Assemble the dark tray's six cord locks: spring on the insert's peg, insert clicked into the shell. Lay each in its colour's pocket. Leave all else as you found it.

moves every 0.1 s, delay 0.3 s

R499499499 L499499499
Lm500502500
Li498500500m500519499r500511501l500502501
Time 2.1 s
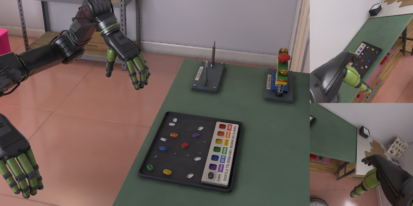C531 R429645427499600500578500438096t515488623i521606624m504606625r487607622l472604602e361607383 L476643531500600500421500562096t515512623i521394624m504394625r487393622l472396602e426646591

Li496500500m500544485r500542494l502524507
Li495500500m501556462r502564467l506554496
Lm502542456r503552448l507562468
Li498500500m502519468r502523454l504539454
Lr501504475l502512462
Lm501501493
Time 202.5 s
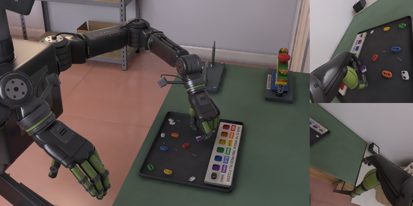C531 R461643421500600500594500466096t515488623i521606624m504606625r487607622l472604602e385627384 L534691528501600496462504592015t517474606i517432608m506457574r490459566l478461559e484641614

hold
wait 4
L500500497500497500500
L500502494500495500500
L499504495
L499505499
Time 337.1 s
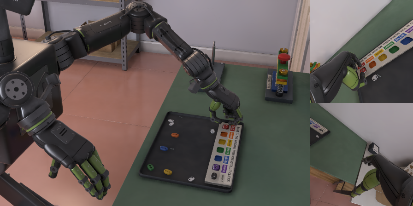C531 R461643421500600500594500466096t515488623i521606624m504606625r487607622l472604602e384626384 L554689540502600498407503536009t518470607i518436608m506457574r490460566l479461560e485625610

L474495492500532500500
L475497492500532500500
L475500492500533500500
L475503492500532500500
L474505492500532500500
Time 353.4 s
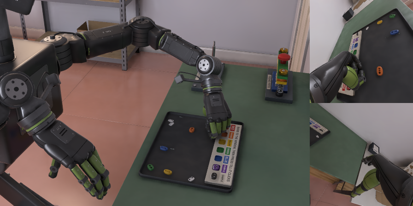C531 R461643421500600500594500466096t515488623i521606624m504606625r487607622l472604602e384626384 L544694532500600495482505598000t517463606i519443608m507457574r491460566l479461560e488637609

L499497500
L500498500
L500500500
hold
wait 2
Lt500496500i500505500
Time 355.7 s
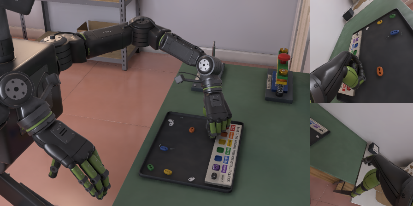C531 R461643421500600500594500466096t515488623i521606624m504606625r487607622l472604602e384626384 L544694532500600495482505598000t518461607i520448608m507456569r490460561l479460555e488637609

L500497500i500503498r500499499
hold
hold
hold
hold
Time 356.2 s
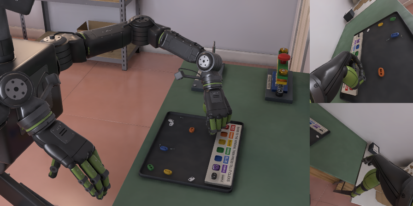C531 R461643421500600500594500466096t515488623i521606624m504606625r487607622l472604602e384626384 L544691532501600495482505598000t518461607i520448608m507456569r490459561l479459555e488636609

hold
hold
hold
hold
hold
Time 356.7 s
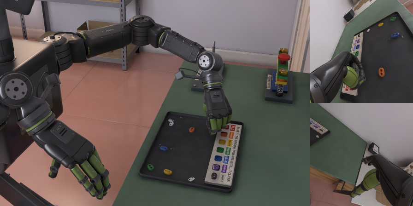C531 R461643421500600500594500466096t515488623i521606624m504606625r487607622l472604602e384626384 L544691532501600495482505598000t518461607i519448608m507456569r490459560l479459555e488636609

hold
hold
hold
hold
hold
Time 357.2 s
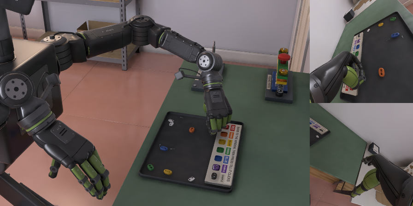C531 R461643421500600500594500466096t515488623i521606624m504606625r487607622l472604602e384626384 L544691532500600495482505598000t518461607i519448608m507456569r490459560l479459555e488636609

hold
hold
hold
hold
hold
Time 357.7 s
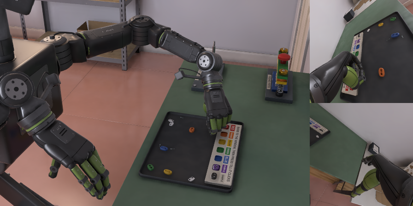C531 R461643421500600500594500466096t515488623i521606624m504606625r487607622l472604602e384626384 L544691532500600495482505598000t518461607i519448608m507456569r490459560l479459555e488636609

hold
hold
hold
hold
L492497512500504505500
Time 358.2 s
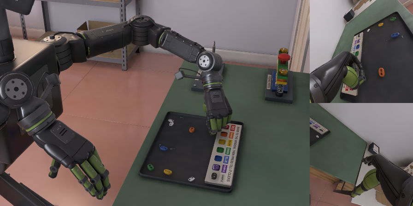C531 R461643421500600500594500466096t515488623i521606624m504606625r487607622l472604602e384626384 L544691532500600495482505598000t518461607i519448608m507456569r490459560l479459555e488636609

L485495521500508509500
L489495516499506507500
L496498506
hold
hold
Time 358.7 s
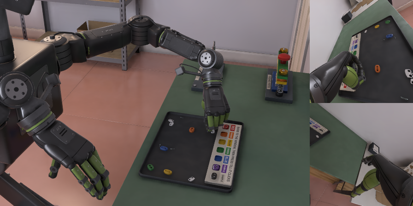C531 R461643421500600500594500466096t515488623i521606624m504606625r487607622l472604602e384626384 L540690538493600495489504599000t518461607i519448608m507456569r490459560l479459555e486637611

hold
hold
hold
L499504498500503500500
L500509496500505500500
L500509497500504500500e504501494
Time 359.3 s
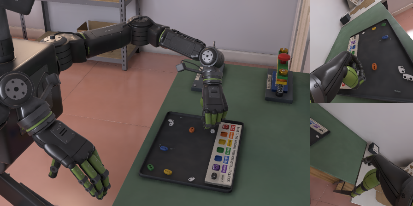C531 R461643421500600500594500466096t515488623i521606624m504606625r487607622l472604602e384626384 L540690538491599495490504599000t518461607i519448608m507456569r490459560l479459555e486637610

L499506499
L499503500
L499502501
L501500500
hold
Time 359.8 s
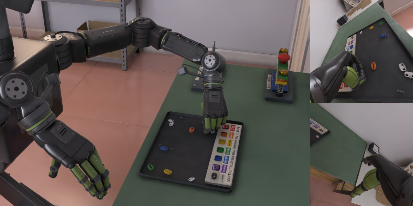C531 R461643421500600500594500466096t515488623i521606624m504606625r487607622l472604602e384626384 L540694537491599496495504600000t518461607i519448608m507456569r490459560l479459555e488638608

L501499500
L501499501
hold
hold
hold
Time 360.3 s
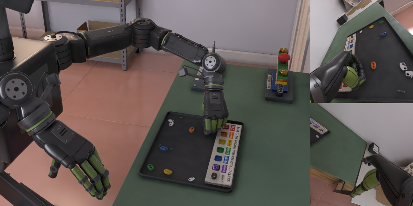C531 R461643421500600500594500466096t515488623i521606624m504606625r487607622l472604602e384626384 L540694537491599496495504600000t518461607i519448608m507456569r490459560l479459555e488638608

L500499500
hold
L500499500
L500499500
L501499500
hold
L500499500
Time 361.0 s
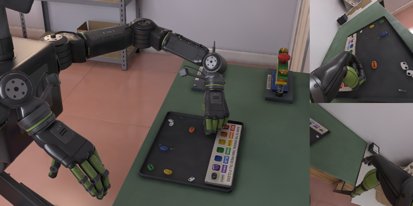C531 R461643421500600500594500466096t515488623i521606624m504606625r487607622l472604602e384626384 L541694537491599496495504600000t518461607i519448608m507456569r490459560l479459555e488638607

L500499500
L501499500
L501499500
hold
hold
